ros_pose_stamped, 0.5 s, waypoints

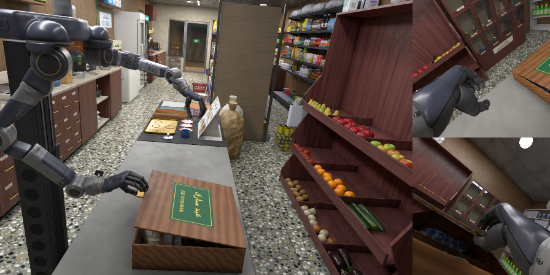R 358 -173 179, 86 2 -52, 52 1 86, 20, tips 15 30 124, 21 64 126, 4 65 126, -13 65 121, -28 67 109. L 536 247 373, 11 -24 -96, -96 24 -17, 30, tips 15 -25 124, 21 -69 125, 4 -69 125, -12 -70 122, -27 -72 109. Base. Camera 537 -1126 745, 4 94 -33, 100 -2 8
right_pose: {position: {x: 0.3580, y: -0.1725, z: 0.1789}, orientation: {x: 0.611, y: 0.622, z: 0.351, w: 0.343}}
right_gripper: {position: 0.0197}
right_thumb: {thumb_x: 0.0150, thumb_y: 0.0297, thumb_z: 0.1243}
right_index: {index_x: 0.0209, index_y: 0.0641, index_z: 0.1256}
right_middle: {middle_x: 0.0039, middle_y: 0.0646, middle_z: 0.1257}
right_ring: {ring_x: -0.0128, ring_y: 0.0651, ring_z: 0.1213}
right_little: {little_x: -0.0279, little_y: 0.0671, little_z: 0.1088}
left_pose: {position: {x: 0.5357, y: 0.2466, z: 0.3726}, orientation: {x: 0.602, y: -0.787, z: 0.132, w: 0.029}}
left_gripper: {position: 0.0299}
left_thumb: {thumb_x: 0.0150, thumb_y: -0.0245, thumb_z: 0.1242}
left_index: {index_x: 0.0212, index_y: -0.0695, index_z: 0.1254}
left_middle: {middle_x: 0.0038, middle_y: -0.0695, middle_z: 0.1251}
left_ring: {ring_x: -0.0124, ring_y: -0.0701, ring_z: 0.1219}
left_little: {little_x: -0.0272, little_y: -0.0719, little_z: 0.1088}
base: {forward: 0.0000, left: 0.0000, turn_left: 0.000}

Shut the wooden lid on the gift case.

right_pose: {position: {x: 0.3555, y: -0.1727, z: 0.1656}, orientation: {x: 0.608, y: 0.620, z: 0.354, w: 0.347}}
right_gripper: {position: 0.0173}
right_thumb: {thumb_x: 0.0152, thumb_y: 0.0316, thumb_z: 0.1235}
right_middle: {middle_x: 0.0039, middle_y: 0.0648, middle_z: 0.1258}
right_little: {little_x: -0.0278, little_y: 0.0670, little_z: 0.1088}
left_thumb: {thumb_x: 0.0149, thumb_y: -0.0238, thumb_z: 0.1242}
left_index: {index_x: 0.0211, index_y: -0.0694, index_z: 0.1255}
left_middle: {middle_x: 0.0043, middle_y: -0.0701, middle_z: 0.1255}
left_ring: {ring_x: -0.0124, ring_y: -0.0703, ring_z: 0.1220}
left_little: {little_x: -0.0272, little_y: -0.0720, little_z: 0.1087}
